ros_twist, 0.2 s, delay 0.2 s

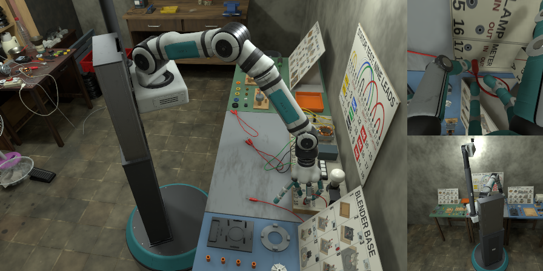R 490 -508 75, 1 -24 -97, 28 -93 23, 31, tips 0 -25 147, 113 -37 129, 14 19 147, -14 18 147, -113 -37 129. Base. Camera -13 -1097 1017, 17 74 -66, 96 -28 -7

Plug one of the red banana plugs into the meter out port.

twist: {linear: {x: -0.033, y: -0.010, z: 0.129}, angular: {x: 0.31, y: 0.60, z: -0.08}}
gripper: {position: 0.029}
thumb: {thumb_x: 0.000, thumb_y: 0.000, thumb_z: 0.000}
index: {index_x: 0.000, index_y: 0.000, index_z: 0.000}
middle: {middle_x: 0.000, middle_y: 0.000, middle_z: 0.000}
ring: {ring_x: 0.000, ring_y: 0.000, ring_z: 0.000}
little: {little_x: 0.000, little_y: 0.000, little_z: 0.000}
cmd_vel: {linear: {x: 0.000, y: 0.000}, angular: {z: 0.00}}
